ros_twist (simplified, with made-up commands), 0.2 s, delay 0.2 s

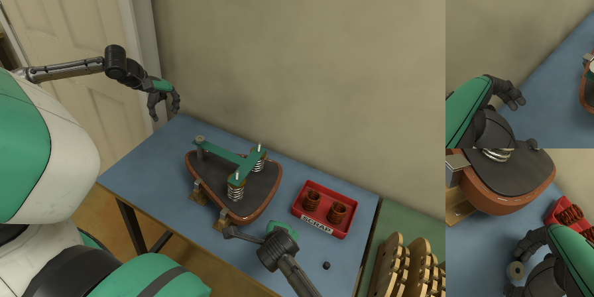R 411 -244 817, -1 -2 -100, 98 20 -1, 40, tips 15 19 124, 23 74 125, 6 75 125, -10 40 66, -21 39 60. L 543 194 997, 0 0 -100, -97 23 0, 50, tips 15 -14 124, 24 -79 126, 7 -79 125, -10 -40 66, -22 -39 60. Base. Camera 36 -315 1514, 63 37 -69, 53 -85 2

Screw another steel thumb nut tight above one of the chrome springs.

right_twist: {linear: {x: 0.000, y: 0.000, z: 0.000}, angular: {x: 0.00, y: 0.00, z: 0.00}}
right_gripper: {position: 0.029}
right_thumb: {thumb_x: 0.000, thumb_y: 0.006, thumb_z: 0.000}
right_index: {index_x: 0.000, index_y: -0.008, index_z: 0.000}
right_middle: {middle_x: 0.000, middle_y: -0.008, middle_z: 0.000}
right_ring: {ring_x: 0.000, ring_y: 0.000, ring_z: 0.000}
right_little: {little_x: 0.000, little_y: 0.000, little_z: 0.000}
left_twist: {linear: {x: 0.000, y: 0.000, z: 0.000}, angular: {x: 0.00, y: 0.00, z: 0.00}}
left_gripper: {position: 0.050}
left_thumb: {thumb_x: 0.000, thumb_y: 0.000, thumb_z: 0.000}
left_index: {index_x: 0.000, index_y: 0.000, index_z: 0.000}
left_middle: {middle_x: 0.000, middle_y: 0.000, middle_z: 0.000}
left_ring: {ring_x: 0.000, ring_y: 0.000, ring_z: 0.000}
left_little: {little_x: 0.000, little_y: 0.000, little_z: 0.000}
cmd_vel: {linear: {x: 0.000, y: 0.000}, angular: {z: 0.00}}
